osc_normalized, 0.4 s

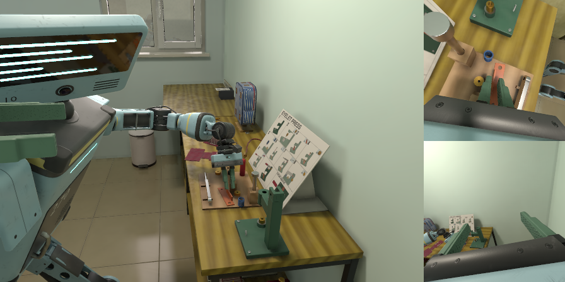R 332 -392 1317, 93 37 -7, 37 -93 2, 110. L 573 259 838, 12 -46 -88, -96 -27 2, 14. Base. Camera 512 -693 1431, -1 92 -40, 100 1 1

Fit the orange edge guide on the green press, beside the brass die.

[0.000, 0.000, 0.000, 0.000, 0.000, 0.000, -1.00, 0.023, -0.084, -0.158, 0.012, -0.008, 0.000, 0.74, 0.000, 0.000, 0.000]
